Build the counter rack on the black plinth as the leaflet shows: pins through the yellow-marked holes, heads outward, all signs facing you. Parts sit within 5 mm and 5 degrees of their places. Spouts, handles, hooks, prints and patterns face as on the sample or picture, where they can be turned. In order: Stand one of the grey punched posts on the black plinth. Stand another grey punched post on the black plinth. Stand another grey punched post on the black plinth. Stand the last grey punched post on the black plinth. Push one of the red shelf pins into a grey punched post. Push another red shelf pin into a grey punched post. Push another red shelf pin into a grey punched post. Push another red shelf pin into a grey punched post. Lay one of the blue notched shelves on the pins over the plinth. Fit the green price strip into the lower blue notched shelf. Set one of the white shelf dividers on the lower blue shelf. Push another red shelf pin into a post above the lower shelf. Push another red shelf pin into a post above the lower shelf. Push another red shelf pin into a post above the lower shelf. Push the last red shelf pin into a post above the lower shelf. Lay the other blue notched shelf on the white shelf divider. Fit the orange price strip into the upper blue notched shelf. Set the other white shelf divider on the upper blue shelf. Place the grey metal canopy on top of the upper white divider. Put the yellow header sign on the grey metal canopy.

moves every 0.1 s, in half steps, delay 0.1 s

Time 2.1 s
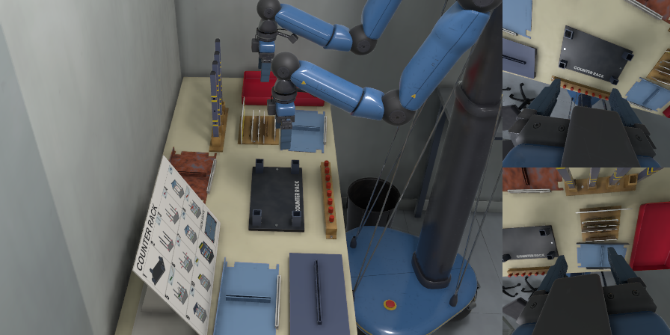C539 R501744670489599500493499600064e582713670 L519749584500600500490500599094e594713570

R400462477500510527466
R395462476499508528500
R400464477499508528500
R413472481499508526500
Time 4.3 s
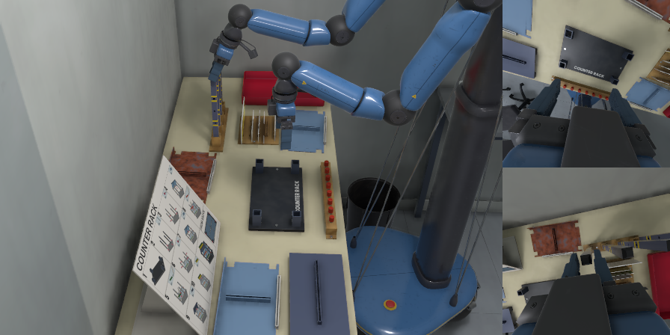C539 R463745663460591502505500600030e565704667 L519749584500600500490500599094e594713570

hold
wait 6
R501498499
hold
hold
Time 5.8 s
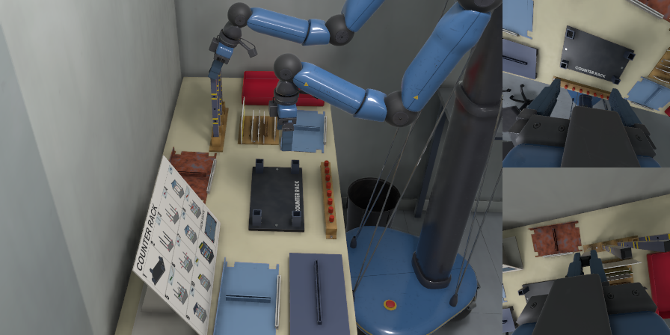C539 R463742663460591502505501600018e565704667 L520749582499600500491500600094e596714568

R506454487 L541500424502512510460
R510470474 L546502415503514511460
R518482449 L546500412502516513500
R528490426 L546498412501516511500
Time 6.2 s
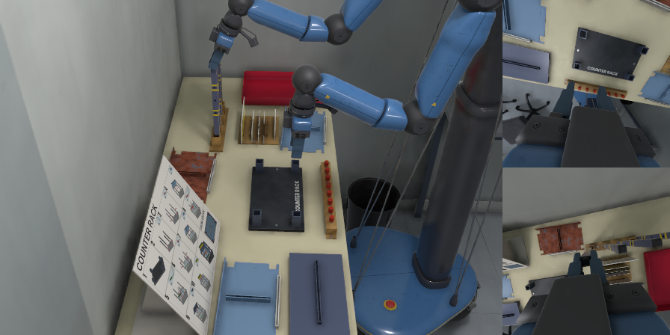C539 R464732660460591502505500600018e563703666 L528749566491600503501497600037e608718563

R536494409 L548500414501516511500
R538494400 L548500414501514511500
R538494397 L546498415502514510500
R537496399500498500500 L544498418502514510500
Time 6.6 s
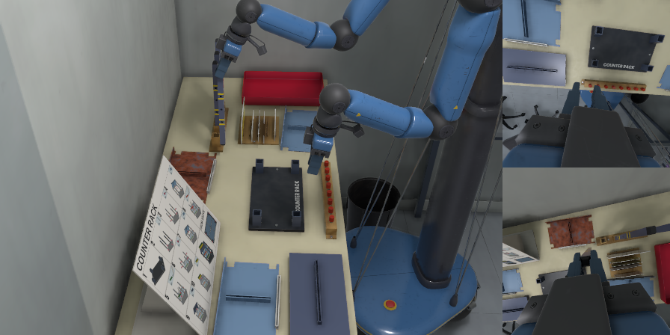C539 R471730641459591502505500600018e567705658 L538749546483598506513496599026e621719562

R537498399 L537498428500512508500
R537498399 L530498446500510506500
R537496399 L519500466499508504500
R537496399 L510500480
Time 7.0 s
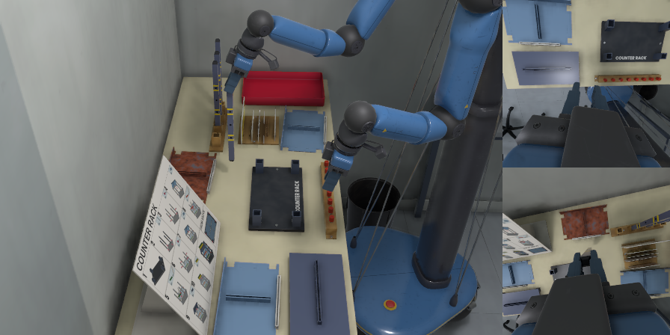C539 R480730615459591502504500600018e571704647 L547748529477597510524496597026e625719562

R537496399
R540496399
R540498399 L501500501500500500500
R537498399
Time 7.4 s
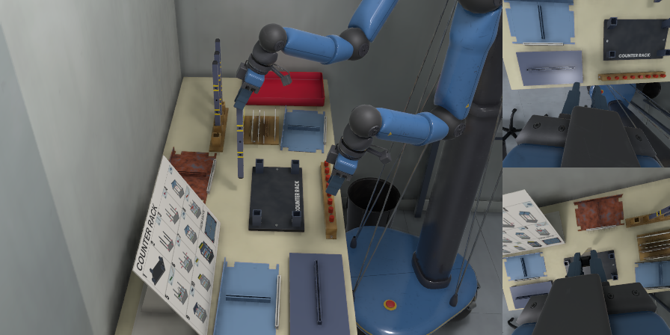C539 R487729595459591502504500600018e572702639 L548748528476597509525497597026e625719562

R537498399
R537498402
R533500415500498500500
R527502433
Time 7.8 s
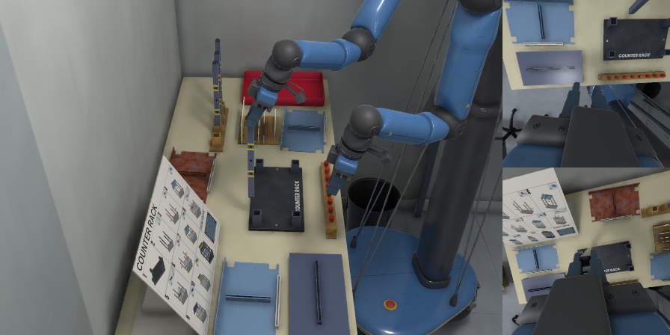C539 R495729572459591502504500600018e573696627 L548748528476597509525497597026e625719562

R516504458 L500498500
R507506480
R503504494
hold
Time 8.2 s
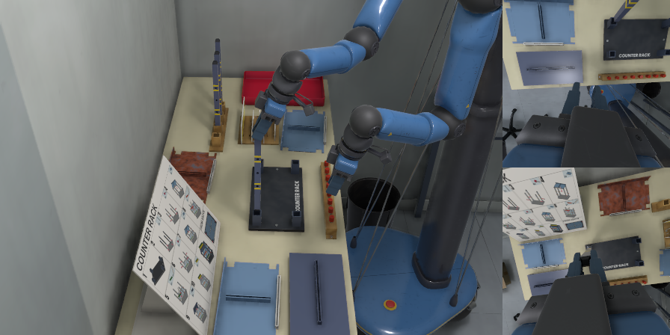C539 R499731562459591502504500600018e574692621 L548748527476597510525497597026e625719562

hold
hold
hold
hold
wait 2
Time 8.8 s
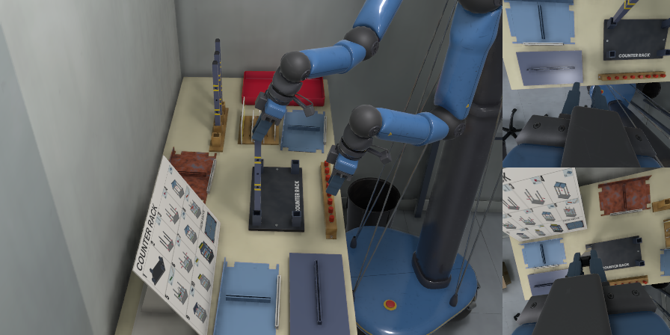C539 R499731562459591502504500600017e574692621 L548748527476597510525497597026e625719562

hold
R501508501 L503500500
R501516501
R501522499
R501526499
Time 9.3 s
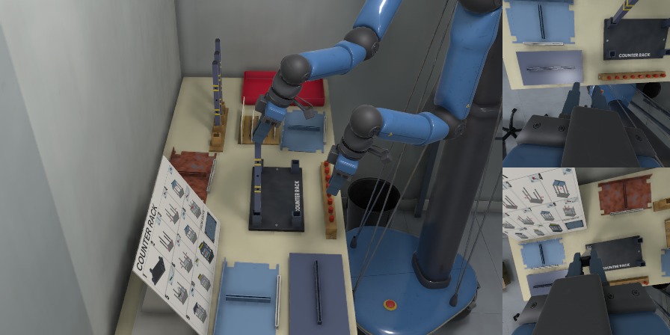C539 R499733562459591502504500600017e574693621 L548748527476597510525497597026e625719562

R500536500
R501542501
R501534501
R500522500
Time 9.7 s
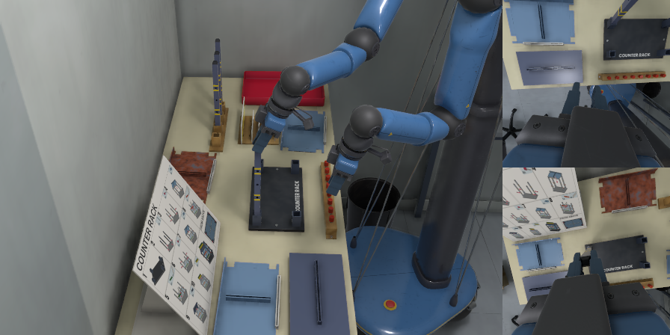C539 R499742562459591502504500600018e575693622 L548748527476597510525497597026e625719562

R500510500 L500498500
hold
hold
hold
R500502500500500500511
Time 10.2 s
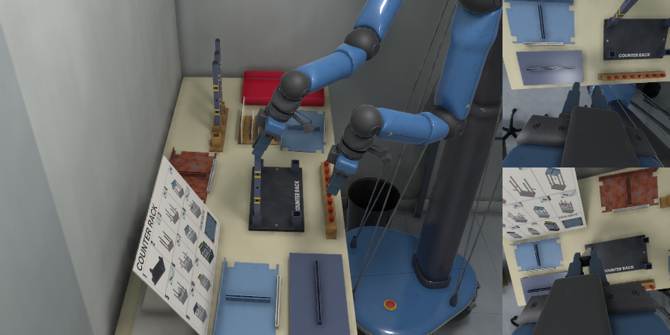C539 R499744562459591502504500600018e575693622 L548748527476597510525497597026e625719562

hold
hold
hold
hold
hold
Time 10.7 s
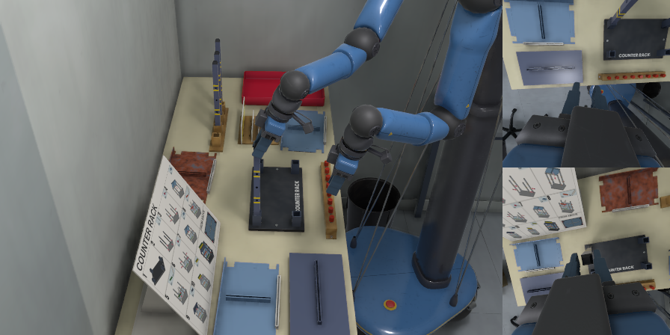C539 R499744562459591502504500600029e575693622 L548748527476597510525497597026e625719562

R504492501
R510480501
R514468499
R517462499
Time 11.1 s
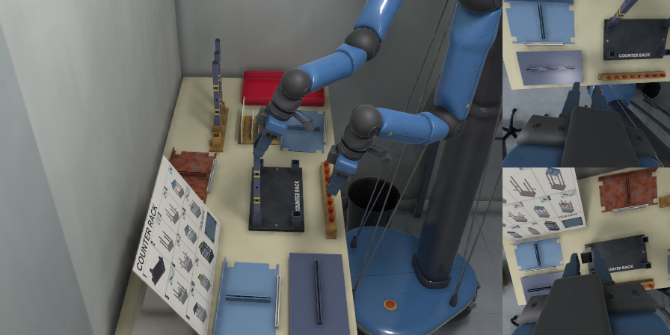C539 R500742562459591501504500600029e575694622 L548748527476597510525497597026e625719562

R513466506501498499500
R503478521501492499500
R490486544501484499500
R480492568503476497500
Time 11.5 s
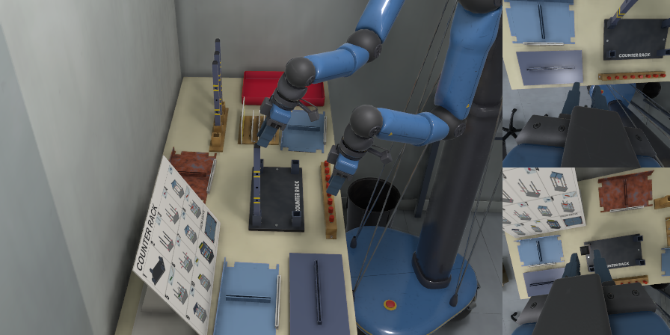C539 R503735563460591501501500600029e577696624 L548748527476597510525497597026e625719562

R472494585503470497500
R470494594504466496500
R467494597504464496500
R467494597504462496500
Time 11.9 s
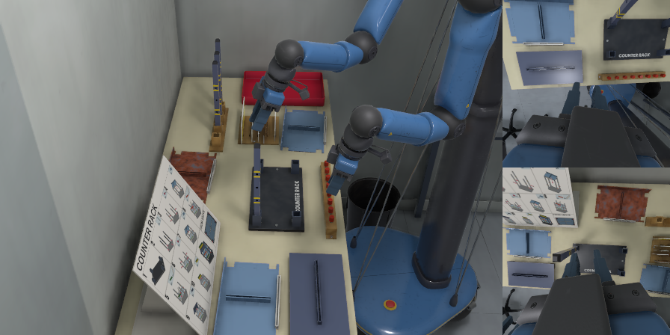C539 R497734581463593494478498598029e576703635 L548748527476597510525497597026e625719562

R467496597504462496500
R467496597505464497500
R469496598505464497500
R467496600504464496500
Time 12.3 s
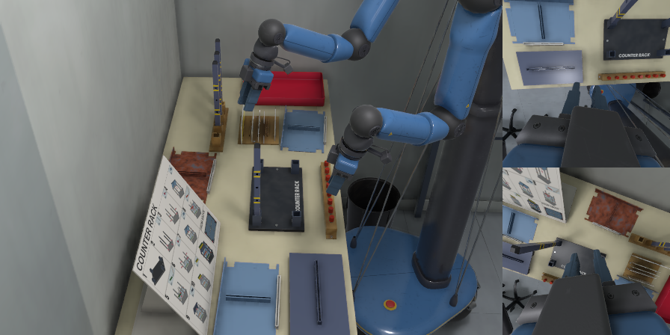C539 R489732606469594486448496585029e573706650 L548748527476597510525497597026e625719562

R467496600504464496500
R467496597505464497500
R467496597505464497500
R467498600504464496500
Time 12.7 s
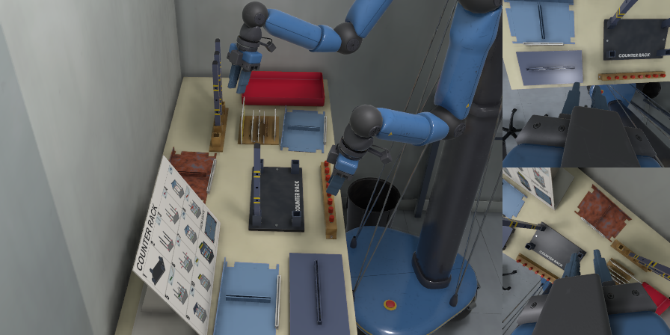C539 R482732628477595481426496567029e567704659 L548748527476597510525497597026e625719562

R467498600504464496500
R467498600505462497500
R469498598505462497500
R469498598505464497500
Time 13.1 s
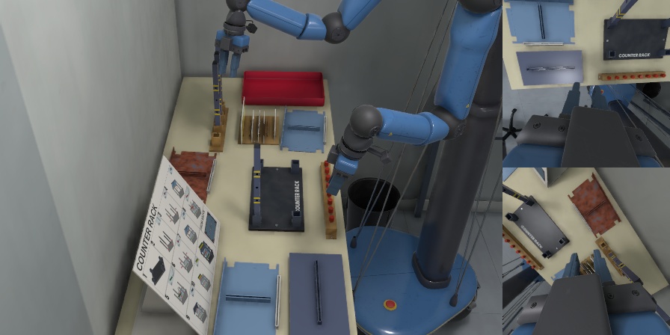C539 R475731651486597479410497543029e558698669 L548748527476597510525497597026e625719562

R469500598504464496500
R469500598503464497500
R471500589504468498500
R476502575504474498500
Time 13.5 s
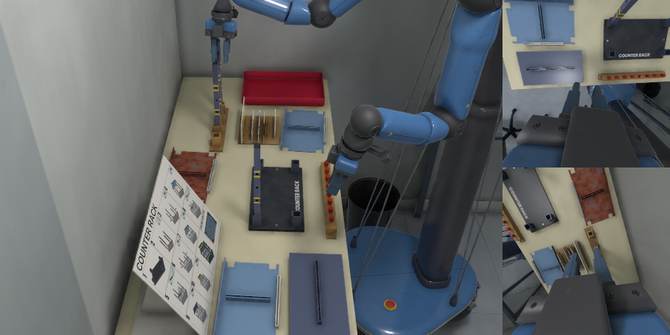C539 R468732673495597478401499517029e548688678 L548748527476597510525497597026e625719562

R483504552504480498500
R490504529503488500500
R496504510
hold
